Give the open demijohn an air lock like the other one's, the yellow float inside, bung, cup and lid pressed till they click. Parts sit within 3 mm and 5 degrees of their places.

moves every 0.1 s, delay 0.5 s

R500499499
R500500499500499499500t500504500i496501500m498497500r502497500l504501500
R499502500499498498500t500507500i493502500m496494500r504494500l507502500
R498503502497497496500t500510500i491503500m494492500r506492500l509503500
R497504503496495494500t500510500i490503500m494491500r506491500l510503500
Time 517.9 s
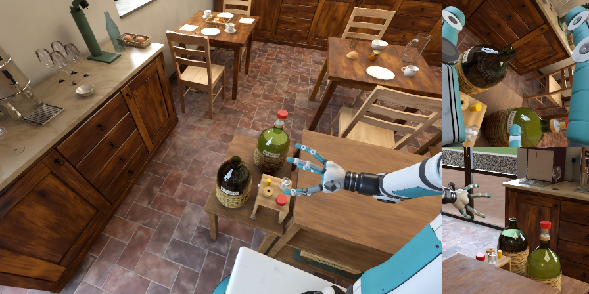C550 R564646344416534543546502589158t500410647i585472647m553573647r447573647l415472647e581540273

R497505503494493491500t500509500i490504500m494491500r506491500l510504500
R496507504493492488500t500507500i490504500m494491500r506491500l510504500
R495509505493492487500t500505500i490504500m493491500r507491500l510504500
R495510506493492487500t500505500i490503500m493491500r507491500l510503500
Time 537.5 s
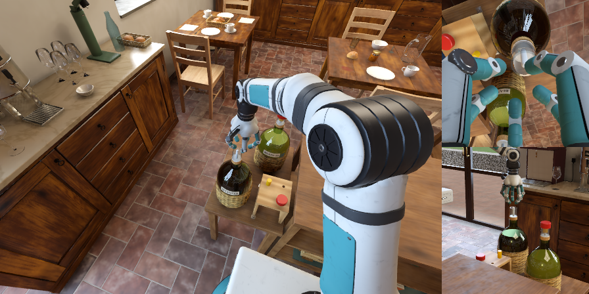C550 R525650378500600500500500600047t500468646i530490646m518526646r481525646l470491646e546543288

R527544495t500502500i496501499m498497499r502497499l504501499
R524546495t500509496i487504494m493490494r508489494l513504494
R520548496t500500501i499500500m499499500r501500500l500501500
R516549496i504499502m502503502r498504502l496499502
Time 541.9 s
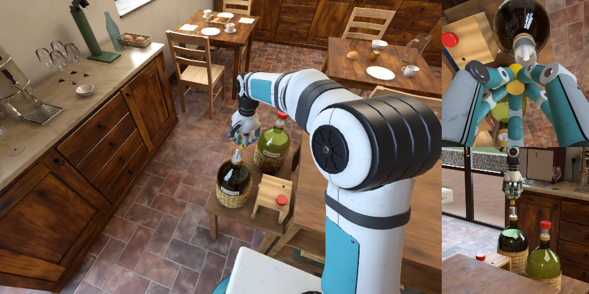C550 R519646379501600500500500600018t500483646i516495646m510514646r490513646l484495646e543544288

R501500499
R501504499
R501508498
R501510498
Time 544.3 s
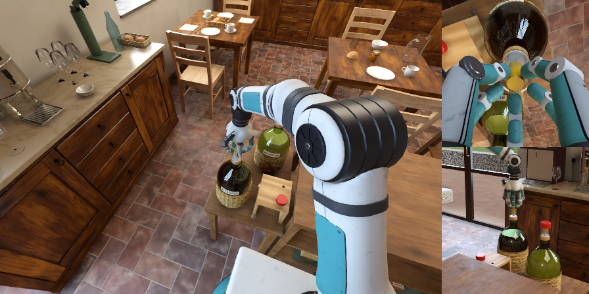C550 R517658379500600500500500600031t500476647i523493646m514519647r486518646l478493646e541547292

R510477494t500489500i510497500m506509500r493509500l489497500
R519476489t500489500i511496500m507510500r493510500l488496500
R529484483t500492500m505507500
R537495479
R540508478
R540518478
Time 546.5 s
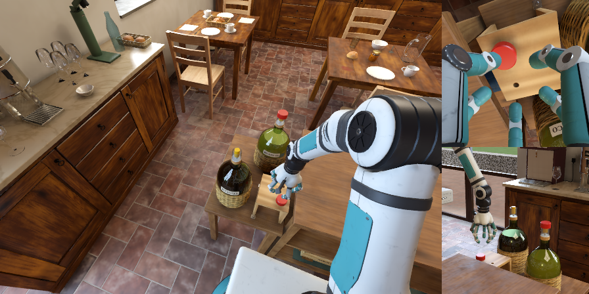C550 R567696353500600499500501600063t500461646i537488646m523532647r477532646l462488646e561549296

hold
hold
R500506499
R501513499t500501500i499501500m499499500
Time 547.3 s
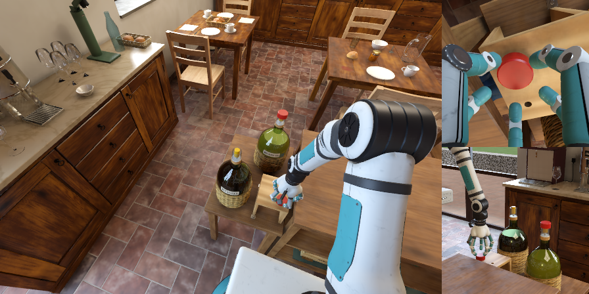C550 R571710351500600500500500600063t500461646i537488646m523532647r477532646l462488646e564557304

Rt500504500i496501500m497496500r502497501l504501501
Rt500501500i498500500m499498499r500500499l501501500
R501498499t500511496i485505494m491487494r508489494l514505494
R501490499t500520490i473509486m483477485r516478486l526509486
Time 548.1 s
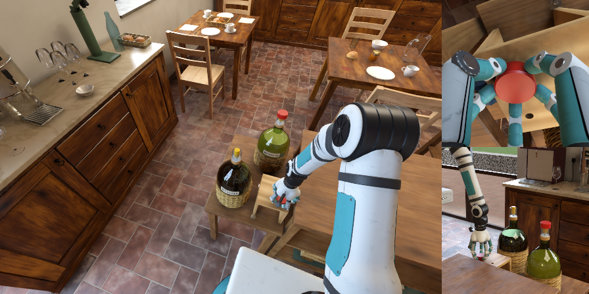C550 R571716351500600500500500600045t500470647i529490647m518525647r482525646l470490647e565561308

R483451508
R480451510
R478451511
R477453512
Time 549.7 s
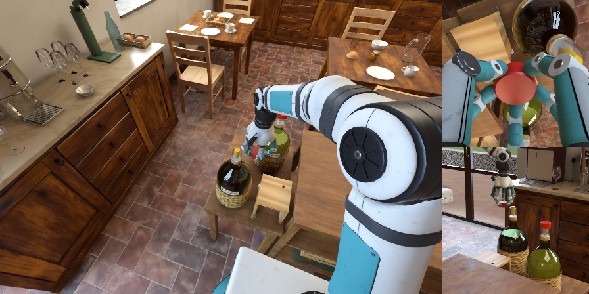C550 R532650371501600500500500600042t500472646i527491646m517524646r483524646l472491646e548539282

hold
R501499498501500501500
hold
hold
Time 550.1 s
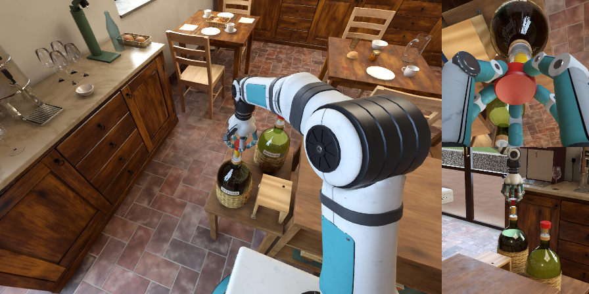C550 R518650379501600499500501600042t500472646i527491646m517524646r483524646l472491646e542544289

R500505498
R499510497
R499511498
R500510498i469512480m482470479l531511480
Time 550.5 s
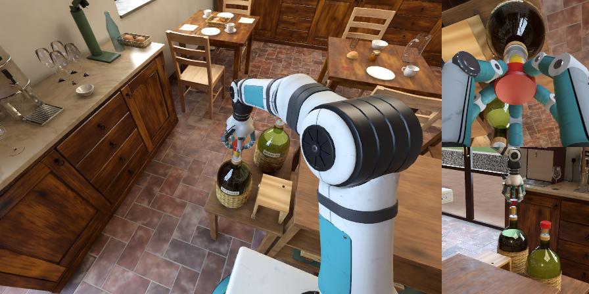C550 R517651379500600500500500600042t500472646i527491646m517524646r483524646l472491646e541545290

R501510498
R501509498
R501509498
R501509498
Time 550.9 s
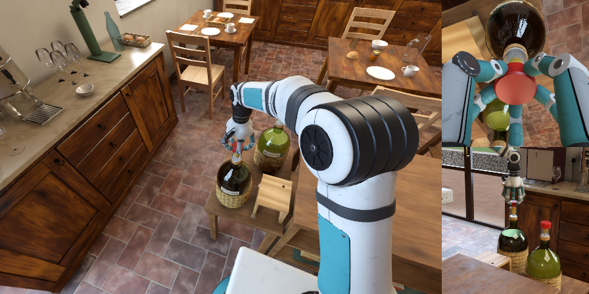C550 R516654379500600500500500600042t500472646i527491646m517524646r483524646l472491646e541546290

R501511497
R501514497i468510480m480471479l531510481
R501514497
hold
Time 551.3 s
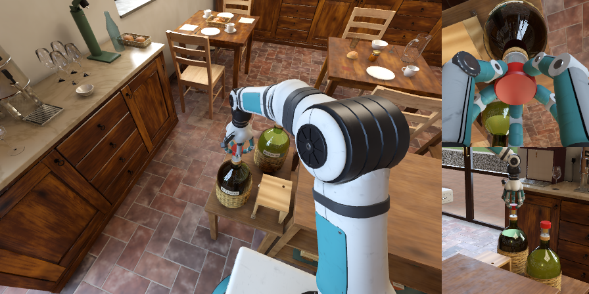C550 R516659379500600500500500600042t500472646i527491646m517524646r483524645l472491645e541547292

hold
R501510497
R501507498t500518491i475508486m484477486r515479487l524508487
R501505498t500506498i491503497m494492497r505492497l509503497
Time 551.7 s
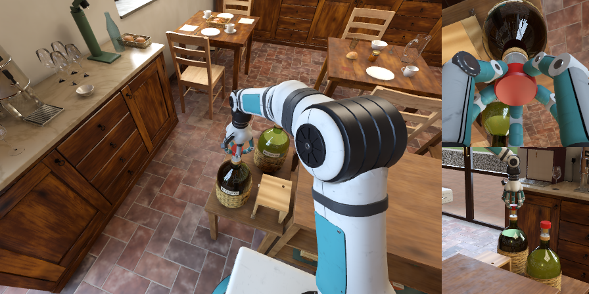C550 R516660380499600501500499600042t500472645i527491645m517525646r483525645l472491645e540548293

R501503498t500499500i500500501m500500501r500500501l501500500
R501502498i501500500m500501500r500501500l501500500
R501502498l500500499
R501501498t500500499i500500499m500500499r500500499l500500499
R501499498
R501496498t500495500i504499500m503503500r498503500l496499500
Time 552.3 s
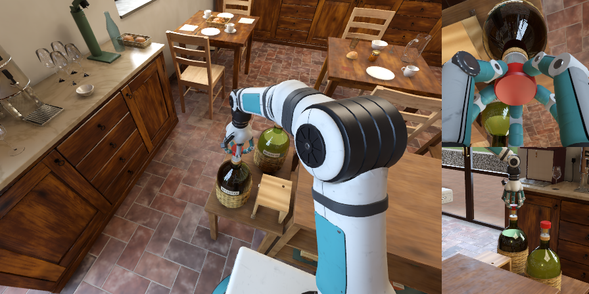C550 R516659379500600501500499600045t500471646i528491646m517525647r482525646l471491646e540547293

R501492498t500489501i510497500m506507500r494507500l491497501
R500487498502500500500t500486501i513496500m509510499r491511500l487496501
R500483498504500501500m506507500r493508501l490497501
R501480496508500502500r496504500l495498500
R503478494512500503500r499500500l499499500
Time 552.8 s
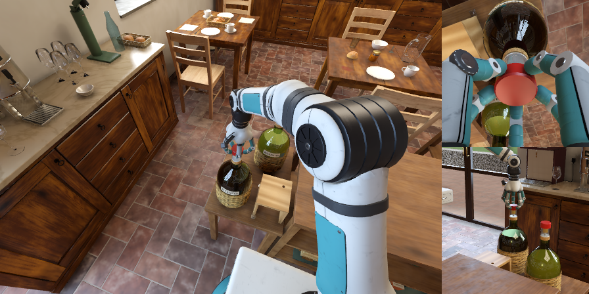C550 R517659379500600500500500600048t500470645i529490646m518527646r482527646l469490645e541547292

R504476489515500504500r500499500
R505477484516500505500
R506479479516500505500
R506481477516500504500
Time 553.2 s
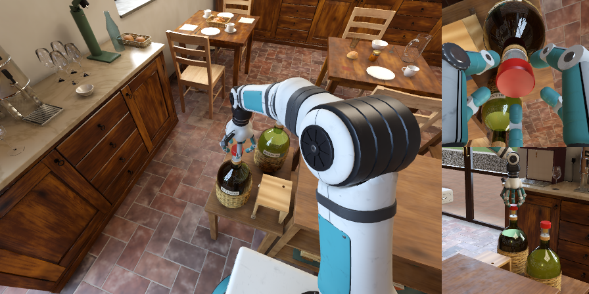C550 R516654379499600505500495600072t500456646i541486646m526536646r474536646l458487646e542543286

R506484478516500504500
R506487479516500504500
R505490482516500504500
R504492485514500504500
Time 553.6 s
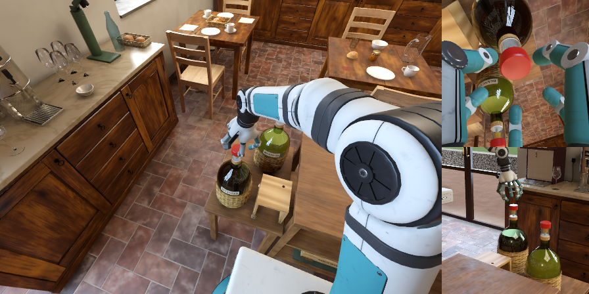C550 R518645375493597524501476597073t500455646i543486646m526536647r474536646l458486646e546536273

R504494489511500503500
R503496492507500502500
R502498496503500501500
hold
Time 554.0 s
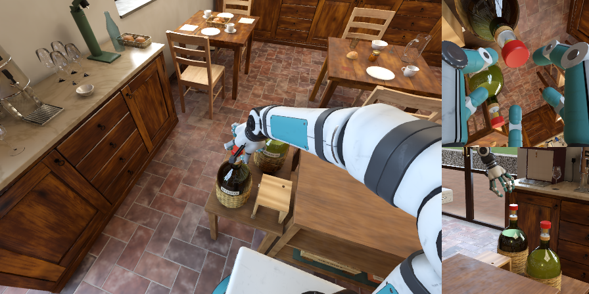C550 R520637366486586550504450587073t500455646i543486646m526536647r474536646l458486646e552529250

hold
hold
hold
R501500499
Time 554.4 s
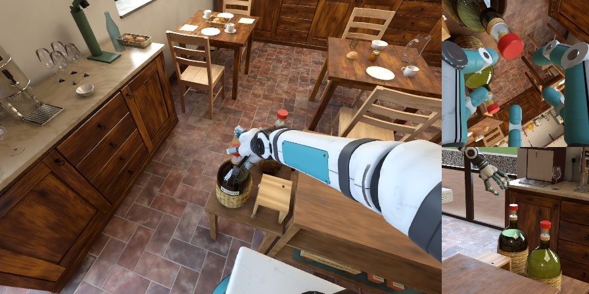C550 R521635362483577562506438578073t500455646i543486646m526536647r474536646l458486646e554529243

R501500500
hold
hold
hold
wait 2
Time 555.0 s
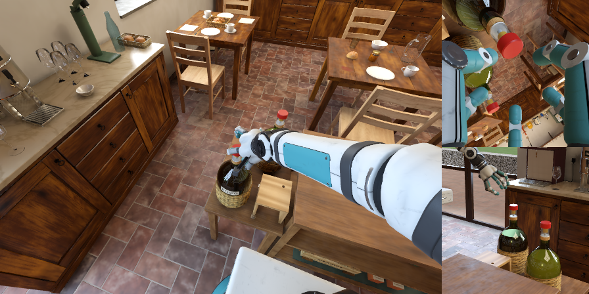C550 R521635362483577562506438578073t500455646i543486646m526536647r474536646l458486646e554529243

hold
hold
hold
hold
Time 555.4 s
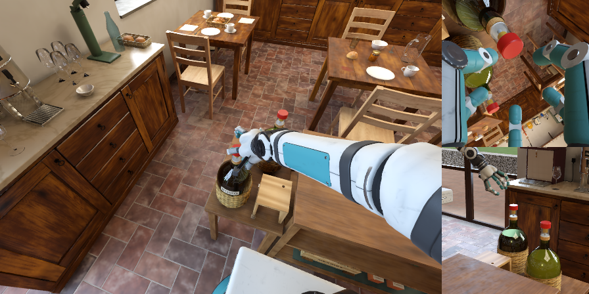C550 R521635363483577562506438578073t500455646i543486646m526536647r474536646l458486646e554529243

hold
hold
hold
hold
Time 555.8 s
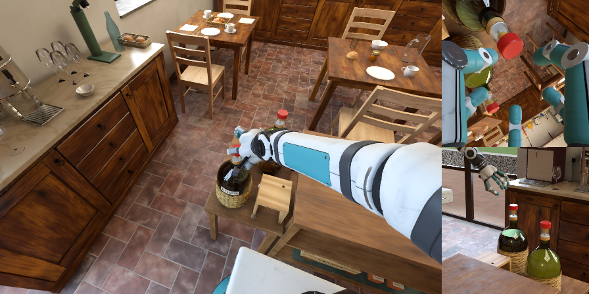C550 R521635363483577562506438578073t500455646i543486646m526536647r474536646l458486646e554529243

done
